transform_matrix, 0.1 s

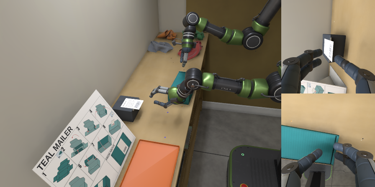R 575 -82 1012, 17 -4 -98, 17 -98 7, 24, tips 0 -21 145, 12 20 147, -12 20 146. L 664 240 979, 93 -11 -34, -34 5 -94, 26, tips 0 22 145, 12 -20 147, -12 -21 147. Base. Camera 388 1133 1674, 30 -76 -58, -95 -30 -10
right matrix: 0.970 0.171 0.173 0.575 0.180 -0.983 -0.042 -0.082 0.163 0.072 -0.984 1.012; gripper: 0.024; thumb: 0.000 -0.021 0.145; index: 0.012 0.020 0.147; middle: -0.012 0.020 0.146
left matrix: -0.124 -0.339 0.933 0.664 -0.992 0.049 -0.114 0.240 -0.007 -0.940 -0.342 0.979; gripper: 0.026; thumb: 0.000 0.022 0.145; index: 0.012 -0.020 0.147; middle: -0.012 -0.021 0.147
base: 0.000 0.000 0.000

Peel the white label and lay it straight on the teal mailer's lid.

right matrix: 0.970 0.172 0.173 0.575 0.182 -0.982 -0.042 -0.082 0.163 0.073 -0.984 1.012; index: 0.012 0.019 0.146
left matrix: -0.027 -0.308 0.951 0.690 -1.000 0.006 -0.026 0.253 0.002 -0.951 -0.308 0.974; index: 0.012 -0.021 0.147
